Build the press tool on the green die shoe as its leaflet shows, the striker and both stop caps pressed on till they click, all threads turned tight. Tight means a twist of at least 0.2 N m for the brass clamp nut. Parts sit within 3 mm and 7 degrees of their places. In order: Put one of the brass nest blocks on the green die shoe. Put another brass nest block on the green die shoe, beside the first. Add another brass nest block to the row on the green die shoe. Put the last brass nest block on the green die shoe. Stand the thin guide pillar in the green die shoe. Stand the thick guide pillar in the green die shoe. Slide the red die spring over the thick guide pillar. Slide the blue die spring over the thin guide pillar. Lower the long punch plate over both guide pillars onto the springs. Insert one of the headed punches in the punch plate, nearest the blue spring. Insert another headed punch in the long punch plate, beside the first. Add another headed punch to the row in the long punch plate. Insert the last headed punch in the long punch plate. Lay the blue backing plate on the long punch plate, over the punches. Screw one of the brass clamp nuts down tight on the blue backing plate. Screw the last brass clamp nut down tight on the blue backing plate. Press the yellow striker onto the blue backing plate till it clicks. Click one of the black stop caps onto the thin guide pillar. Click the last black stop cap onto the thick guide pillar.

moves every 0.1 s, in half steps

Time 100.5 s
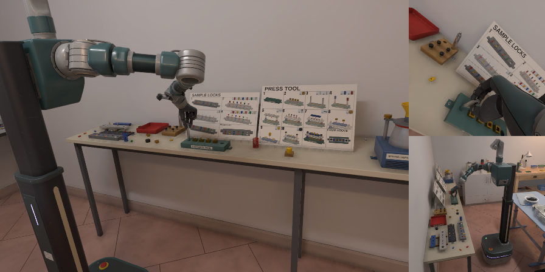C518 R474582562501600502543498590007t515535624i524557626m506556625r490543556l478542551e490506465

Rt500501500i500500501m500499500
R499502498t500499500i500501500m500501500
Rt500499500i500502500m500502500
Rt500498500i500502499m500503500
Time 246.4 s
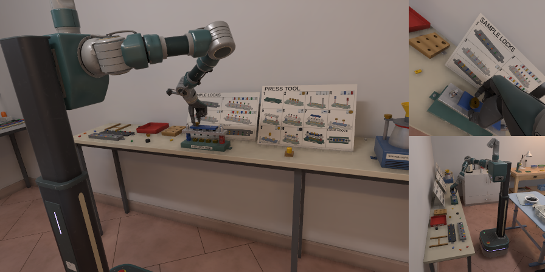C518 R487578556500600499534501594020t516523624i515571626m507543574r490540566l478540559e515486474

R498498501503440500500
hold
R498500501
hold
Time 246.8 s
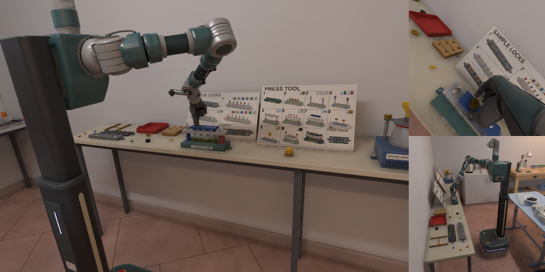C518 R486577557500600500517500598020t516523624i515571626m507543574r490540566l478540559e516484471

Ri500497500
R499498498500514500500t500504501i500494500e504516492
R499498498500528500500i500494500e505534491
R499500498500526500500t499504500i500494499
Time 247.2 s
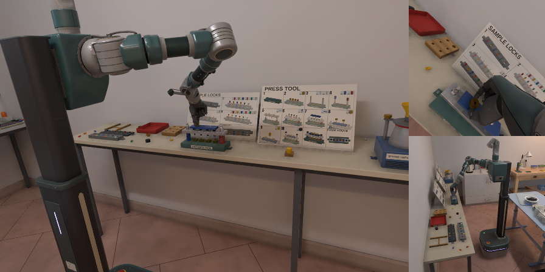C518 R487577556499600500529500596014t516526625i515566626m507543574r490540566l478540559e516487470

Rt499506500i500494500
R499500498500504500500t500506500i500499500e500512497
R498500497500506500500t500502499i500498499e502514493
R498500497500514500500t501507497i501492497m500500499r500500499l501500499e500516500
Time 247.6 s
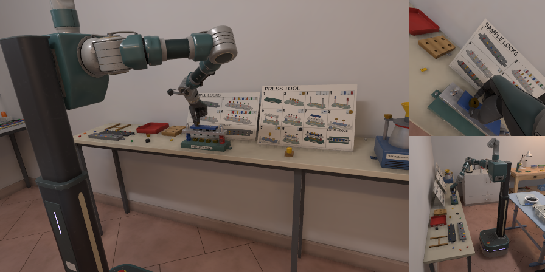C518 R487577556499600500534500594011t515528625i515565626m507543574r490540566l478540559e517490469

R497500500502524499500t501512496i502485495m500500497r500500497l501500497
R497498500500542500500t502515496i503483495
R497498500500562500500i503485495m500500497r500500497
R497498500500586500500m500500497r500500497l501500498
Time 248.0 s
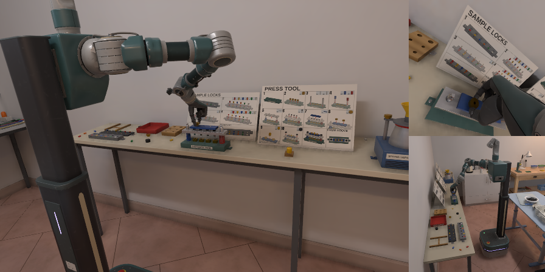C518 R487577556499600500558500582009t515529624i516562625m507543571r490540563l479540557e515493473

R497498500499606498500m500500497l501501498e468520583
R497498500499620498500m500500497r500500497l500501498
R497498500499624498500m500500497r500501497l500500498e453516592
R497498500499624498500
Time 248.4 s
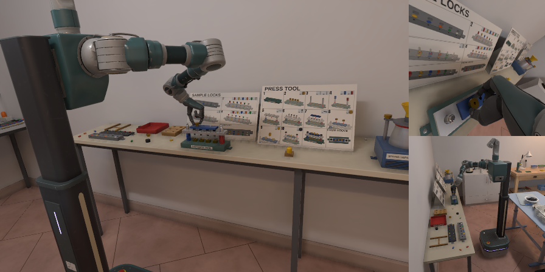C518 R487578556499600500600501507010t514528624i517562625m507543567r490541559l479540554e508498490

R497498500499624498500i501486496m500500497r500501497l500501498
R498500497499624498500e452510565
R498498497499624498500e452482562
R499498498500624500500t504516496m500501498r500501499l500501499e458476553
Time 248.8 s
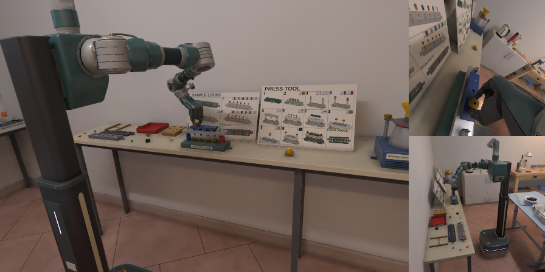C518 R487578556500600500578500437010t514528624i516562625m507543564r490541557l478541552e499499503

R498498501500624500500
R500498500500624500500
R499500498500624500500
R500500497502626499500e507524487
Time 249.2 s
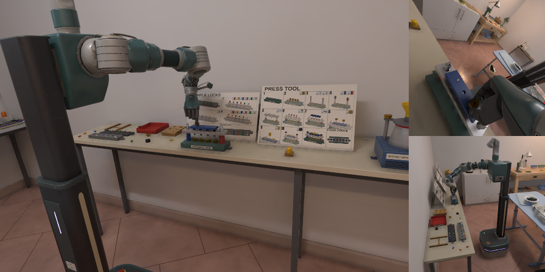C518 R486578556500600500493500400010t514528624i515562625m507544563r490542556l478542551e495502507

R500500497502626499500
R500500497503624500500
R500500497503624500500
R500500497503626500500
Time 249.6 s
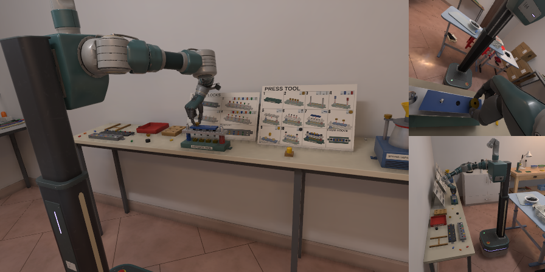C518 R486577556500600500420500440010t514529624i515562625m507544563r490542556l478542551e501505499

R502502499500626500500
R502502499501626502500
R502502499503624500500
R502500499503624498500t505515496i502486495r500501499
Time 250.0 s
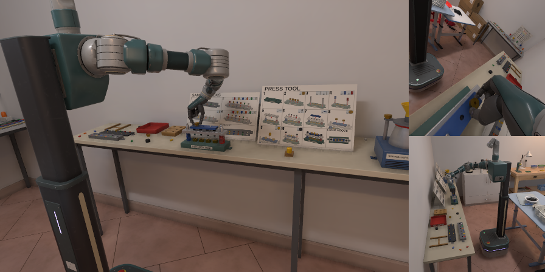C518 R486577556500600499402500521010t514529624i515563626m507544563r490542556l478542551e512506480

R502502499502622499500
R500500497503606500500
R500500497503584500500
R499500498503570498500
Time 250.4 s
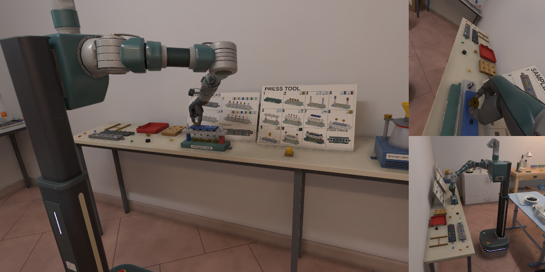C518 R487577556500600499437501578009t516530624i515563625m507544563r490543556l478542551e517501465

R500500500503564498500
R499500498503542500500
R498500497503518500500
hold
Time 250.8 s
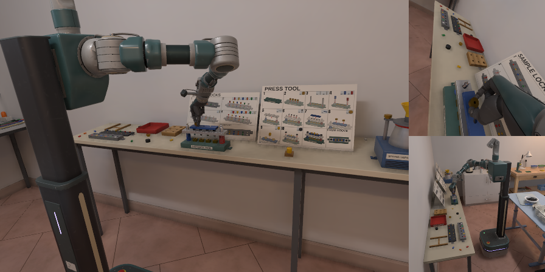C518 R487578556499600500458500591009t517530624i515563625m507544563r490543556l478542551e518498462

Rt501513496
hold
Rt500508498i501491498
Rt500501500i500499500
R496500498500498500500t500499500i500501500
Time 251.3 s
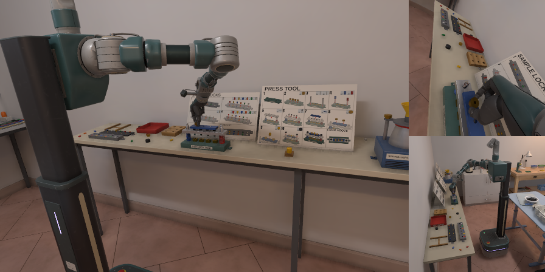C518 R487577556500600500458500591011t516529624i515565626m507544563r490543556l478542551e518498462

R496500498500492500500t501498500i500501500
R497500500500482500500t501498500i500501500
R497498500500470500500t500497500i500502500
R497498500499452498500t499495500i500505499m500499503r500499502l500499501
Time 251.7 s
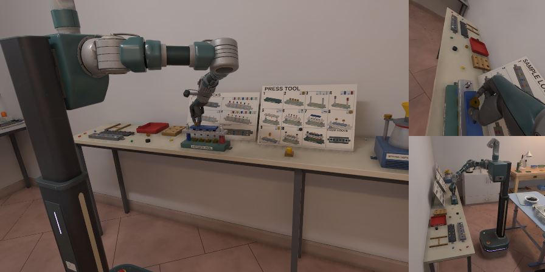C518 R487578556500600500444500583015t516526624i515567626m507544563r490543556l478542551e518499463

R497498500500430500500m500499507r500498506l501498505
R497500500500414500500i500503500m499499509r500499505l500499503
R497500500498398501500t499499500r500499503l501498505
R496498498500388500500m500500502r500500502l500499504
